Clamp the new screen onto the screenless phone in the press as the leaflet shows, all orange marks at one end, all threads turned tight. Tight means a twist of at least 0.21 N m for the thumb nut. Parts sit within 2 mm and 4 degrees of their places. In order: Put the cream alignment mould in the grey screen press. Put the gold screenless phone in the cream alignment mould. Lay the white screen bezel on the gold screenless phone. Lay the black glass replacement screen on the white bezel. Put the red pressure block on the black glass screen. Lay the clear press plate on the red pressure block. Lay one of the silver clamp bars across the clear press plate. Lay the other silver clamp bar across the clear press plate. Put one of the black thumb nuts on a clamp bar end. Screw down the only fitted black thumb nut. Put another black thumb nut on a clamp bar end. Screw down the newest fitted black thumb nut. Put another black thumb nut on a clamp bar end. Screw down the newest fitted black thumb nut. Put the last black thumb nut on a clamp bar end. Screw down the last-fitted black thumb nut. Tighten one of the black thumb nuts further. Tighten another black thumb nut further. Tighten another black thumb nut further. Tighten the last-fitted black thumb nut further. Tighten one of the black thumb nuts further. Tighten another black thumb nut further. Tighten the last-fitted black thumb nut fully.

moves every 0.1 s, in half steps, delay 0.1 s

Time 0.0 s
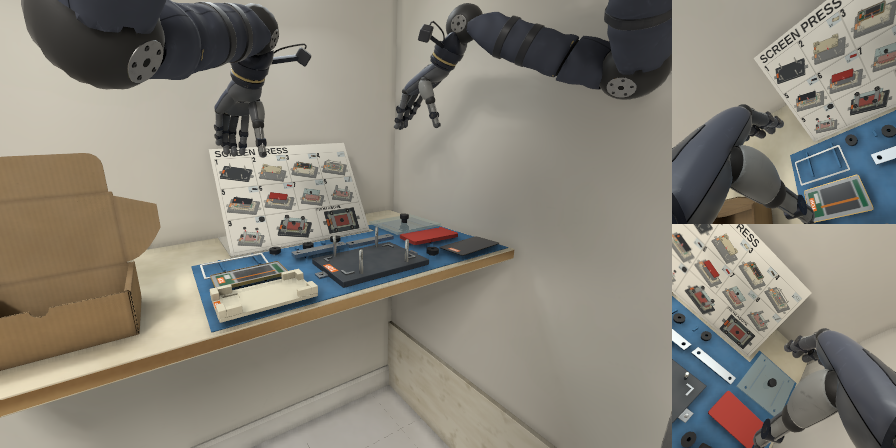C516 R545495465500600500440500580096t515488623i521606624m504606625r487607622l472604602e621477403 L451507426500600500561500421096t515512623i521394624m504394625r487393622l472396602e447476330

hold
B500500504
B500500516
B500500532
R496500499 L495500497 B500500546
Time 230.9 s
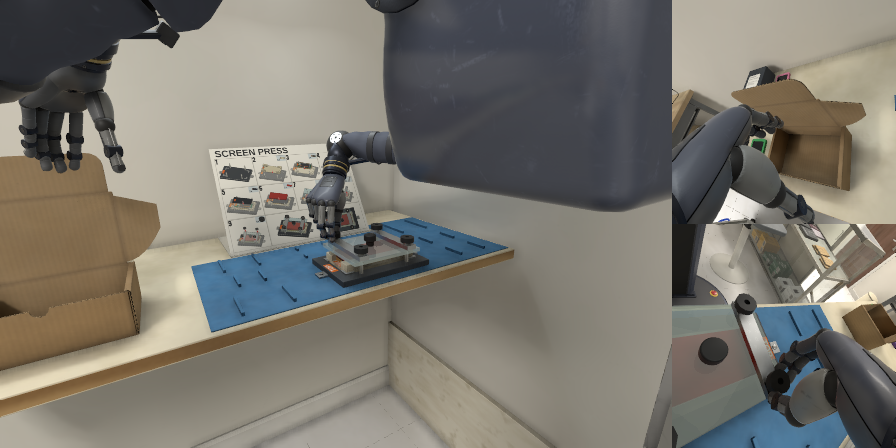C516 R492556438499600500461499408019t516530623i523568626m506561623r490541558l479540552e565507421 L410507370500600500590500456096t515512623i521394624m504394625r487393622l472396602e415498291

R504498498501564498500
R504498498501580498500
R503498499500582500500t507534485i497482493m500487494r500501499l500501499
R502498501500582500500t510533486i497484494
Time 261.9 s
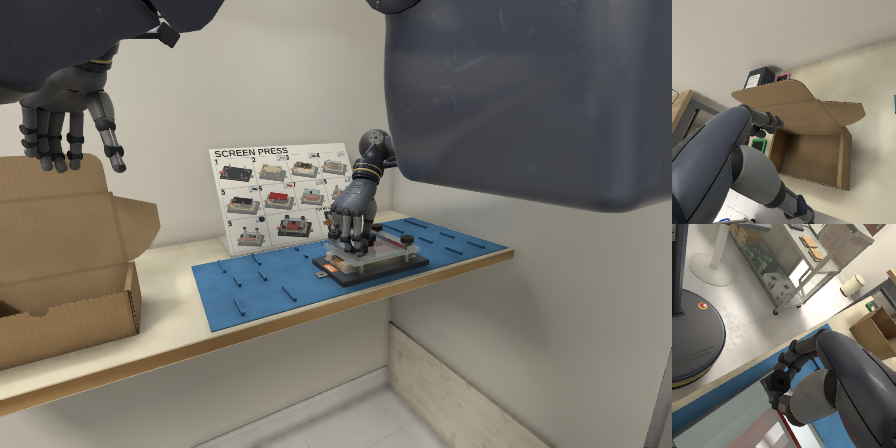C516 R507556412500600499439500421019t514531623i524566625m507563624r490541557l479541552e593522414 L410507370500600500590500456096t515512623i521394624m504394625r487393622l472396602e415498291

R502500497502582501500
R498500499502584501500t510534484r500501499
R497500501500584500500
R498498503500578500500t516534484i496486494m498483492r500501499
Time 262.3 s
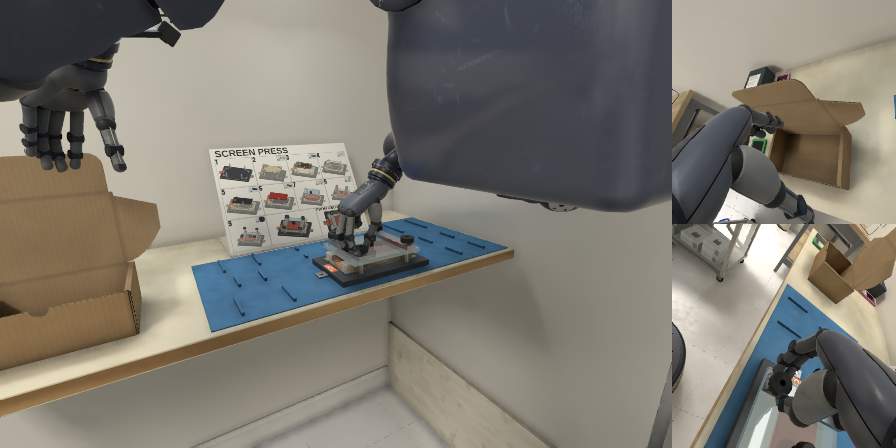C516 R507556412500600499404500471017t506532622i525563624m507565624r490542556l478542551e603528406 L410506370500600500590500456096t515512623i521394624m504394625r487393622l472396602e415498291

R498498503502550501500
Rt518533485i497486495m498484493r500501499
Rt518534484
Rt518535483i497485495m499483493
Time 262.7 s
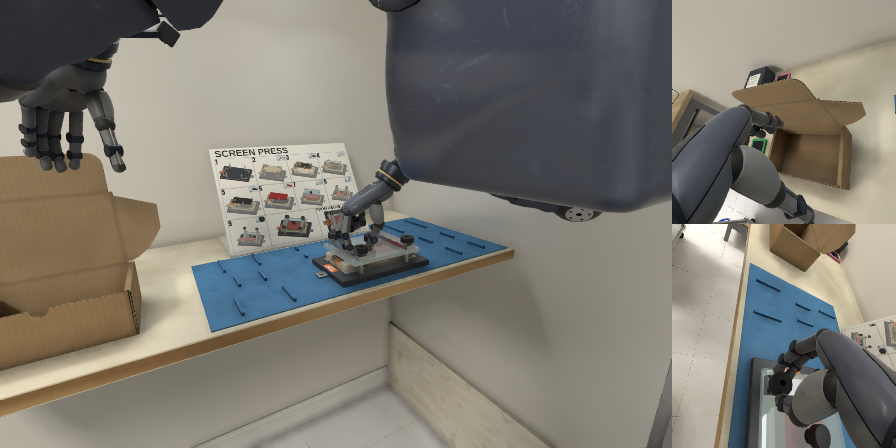C516 R507556412500600500400500492018t508532623i525564624m506565624r490543556l478542551e605530402 L410507370500600500590500456096t515512623i521394624m504394625r487393622l472396602e415498291

R498498503500506500500
R497498501501536498500t517534483i496484494m499484493
R497498501501562498500e493532454
R497498501500546500500t516534484m499486494
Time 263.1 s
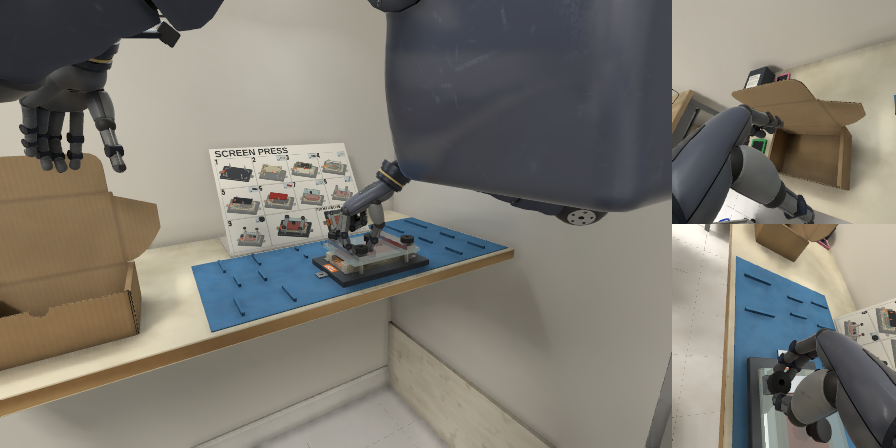C516 R507556412500600500401500516018t511531623i524565625m505564624r490543556l478542551e605533397 L410507370500600500590500456096t515512623i521394624m504394625r487393622l472396602e415498291

R497498501500518500500
hold
hold
R497498501503536499500t517534483m501487494
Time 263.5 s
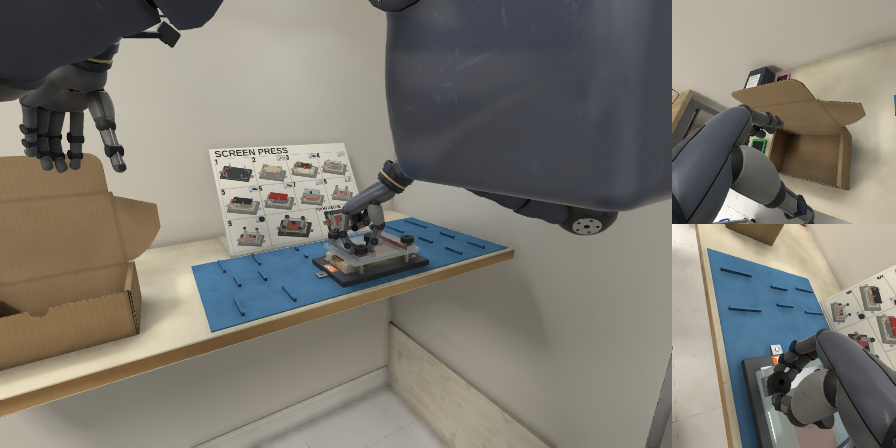C516 R507556412500600499403500523018t511531623i523565625m505563624r490543556l478542551e605534396 L410507370500600500590500456096t515512623i521394624m504394625r487393622l472396602e415498291

R497500501501570498500
R497498498500584500500
R497498498500580500500
R495498497500550500500
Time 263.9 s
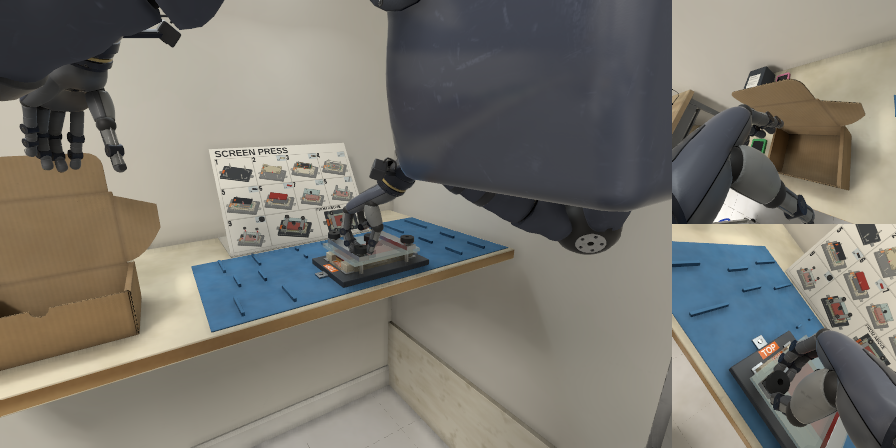C516 R508556412500600499429500571019t513530623i523565625m506563624r490543556l478542551e597541383 L410507370500600500590500456096t515512623i521394624m504394625r487393622l472396602e415498291

hold
R497498498501504498500
hold
hold
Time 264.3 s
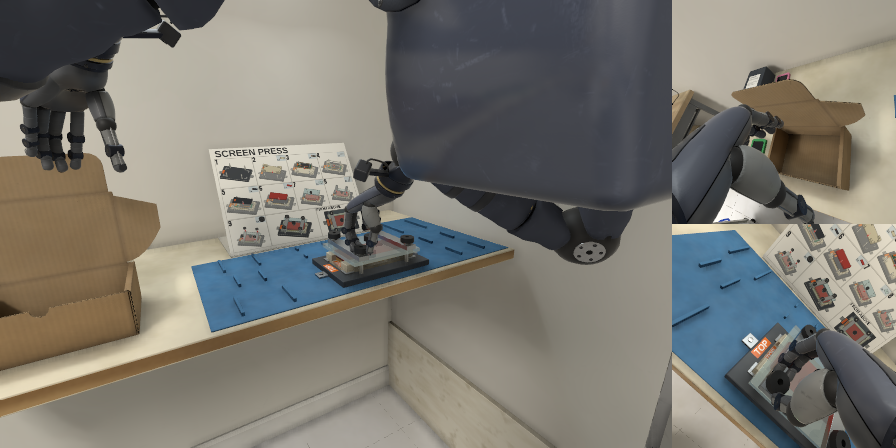C516 R508556412500600500435500576019t512531623i524565625m506563624r490543556l478542551e595542382 L410507370500600500590500456096t515512623i521394624m504394625r487393622l472396602e415498291

R493498496500522500500t517535483
R493498496500544500500e462508481
R493498496500552500500e457504492
R493498496500550500500e456504490
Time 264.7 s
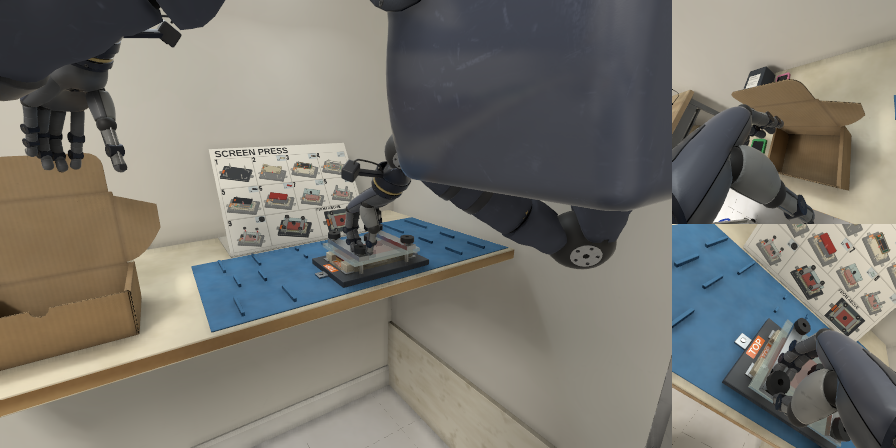C516 R508556412500600500455500590018t508532623i524565625m506563624r490543556l478542551e590543379 L410507370500600500590500456096t515512623i521394624m504394625r487393622l472396602e415498291

R493498496501532498500
Rt520532484i497482493m499494498
hold
Rt520530485
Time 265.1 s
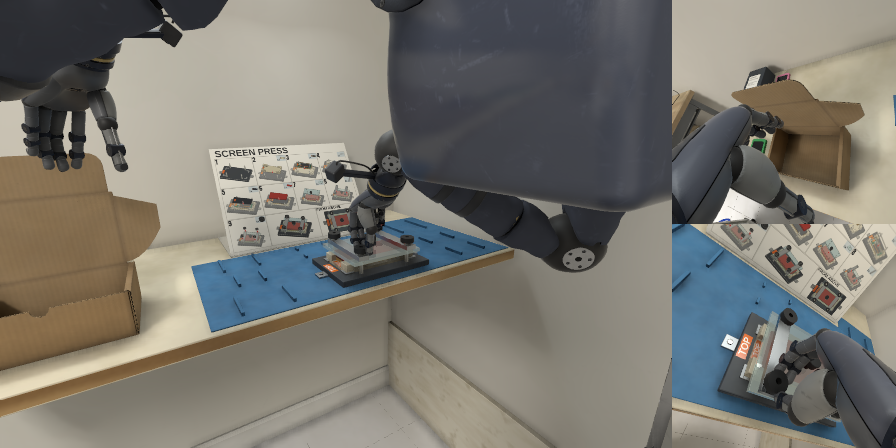C516 R508556412500600501469500595014t509533622i522566625m505559623r490543556l478542551e587544378 L411506370500600500590500456096t515512623i521394624m504394625r487393622l472396602e415498291

Rt514523491i499486495m500496498
Rt506508498i500495499m500499499 L497502498
R486496495t500499500i500501500m500501500
R489496495t501498500i500502500m500502500
Rt502498500i500503500m500503500
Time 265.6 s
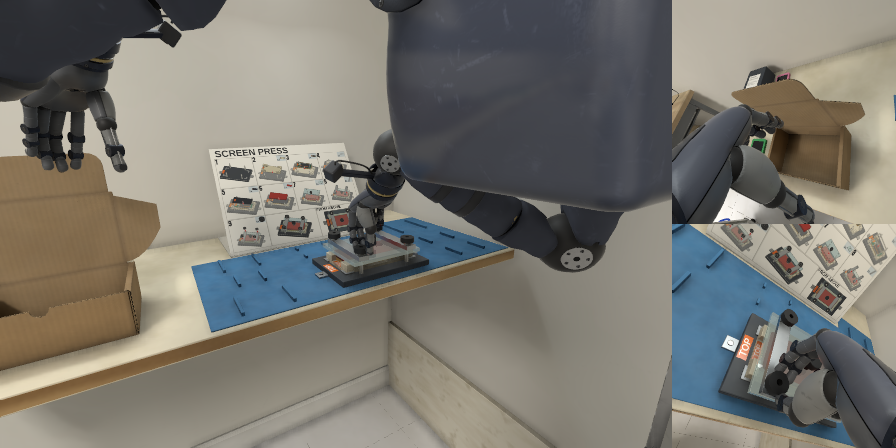C516 R508556412500600501469500595019t506530623i522567625m505561623r490543556l478542551e587544378 L410507370500600500590500457096t515512623i521394624m504394625r487393622l472396602e415498290

Rt503497500i500504500m500504500
Rt507492501i500505500m501508501r500498504l500500503 L500500500
Rt509492502i501503501m501509502l500499503
R498500499498496499500t507494501m502509502r500498507l501498506
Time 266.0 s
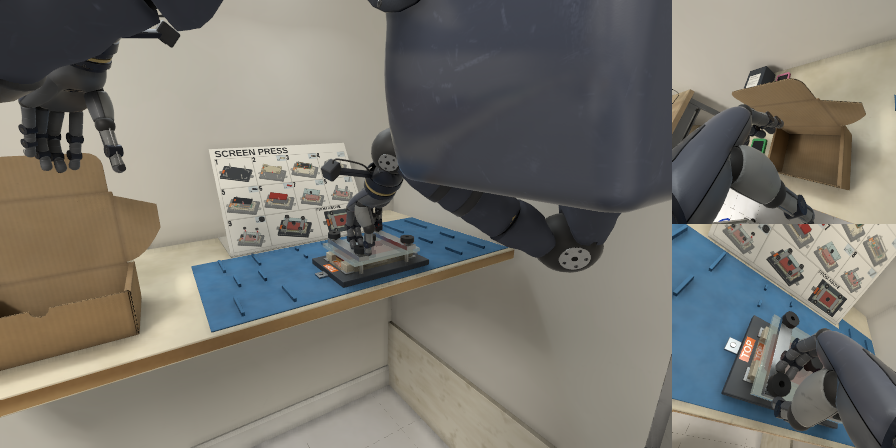C516 R507555411500600500468500595033t512523624i523572625m506570624r490541559l478541553e586544378 L410507370500600500590500457096t515512623i521394624m504394625r487393622l472396602e415498291

R500502500498476499500t503499500m501503501l500499503
R502502501500452500500t500501500m500499500r500500504l500500503
R503500502500432500500r500500502l500500502
R503500502500420500500r500500502
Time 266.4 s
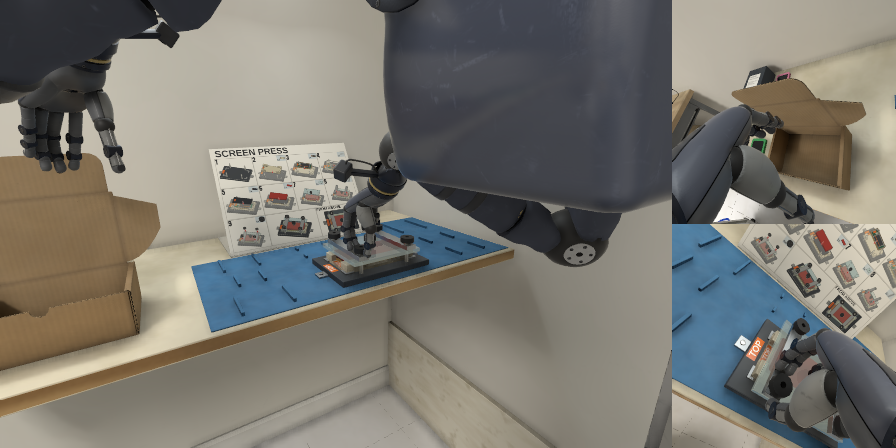C516 R507555412501600500440500580036t515521624i523572626m506572625r490540564l478540557e594542384 L410507370500600500590500457096t515512623i521394624m504394625r487393622l472396602e415498291

R502502504499416502500r500500502
R501502503499420502500l500500501
R501500503499432502500
R502500501499446502500
